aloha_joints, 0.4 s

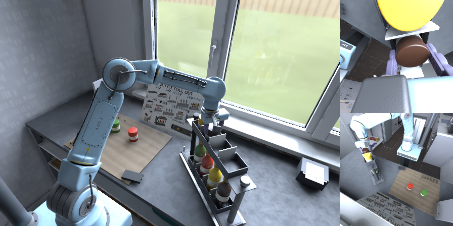R joints -7 37 -54 88 6 84 -127, 535 -235 345, 0 0 -100, 78 -62 0, 55. Torso joints 587. Base. Camera -81 -438 886, 69 43 -58, 54 -84 1
[-0.122, 0.638, -0.936, 1.536, 0.107, 1.469, -2.218, 0.77, 0.587, 0.000, 0.000, 0.000]

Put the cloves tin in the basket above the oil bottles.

[-0.123, 0.639, -0.937, 1.539, 0.111, 1.464, -2.218, 0.95, 0.587, 0.000, 0.000, 0.000]
